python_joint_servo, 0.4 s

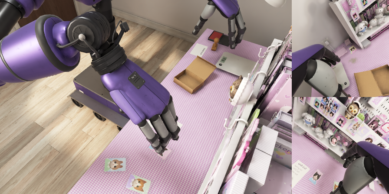R joints 41 70 -21 117 62 -81 32, 713 -577 244, -1 0 -100, 100 0 -1, 154, tips 26 -18 216, 33 182 218, 7 141 213, -22 154 214, -48 168 186. L joints 84 23 -76 115 47 -100 82, 710 41 222, 0 0 -100, -100 0 0, 168, tips 26 19 216, 37 -182 218, 7 -183 219, -22 -184 213, -49 -181 180. Torso joints 411. Camera 912 -894 816, -35 54 -76, 84 55 0
right.servo_j([0.710, 1.225, -0.371, 2.036, 1.085, -1.408, 0.565])
right.gripper.move(0.154)
right.move_thumb(0.026, -0.018, 0.216)
right.move_index(0.033, 0.182, 0.218)
right.move_middle(0.007, 0.141, 0.213)
right.move_ring(-0.022, 0.154, 0.214)
right.move_little(-0.048, 0.168, 0.186)
left.servo_j([1.460, 0.405, -1.334, 2.001, 0.818, -1.741, 1.435])
left.gripper.move(0.168)
left.move_thumb(0.026, 0.019, 0.216)
left.move_index(0.037, -0.182, 0.218)
left.move_middle(0.007, -0.183, 0.219)
left.move_ring(-0.022, -0.184, 0.213)
left.move_little(-0.049, -0.181, 0.180)
torso.move(0.411)

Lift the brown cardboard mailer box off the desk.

right.servo_j([0.710, 1.225, -0.371, 2.036, 1.084, -1.407, 0.565])
right.gripper.move(0.122)
right.move_index(0.027, 0.182, 0.217)
right.move_middle(0.011, 0.076, 0.137)
right.move_ring(-0.019, 0.070, 0.117)
right.move_little(-0.038, 0.068, 0.107)
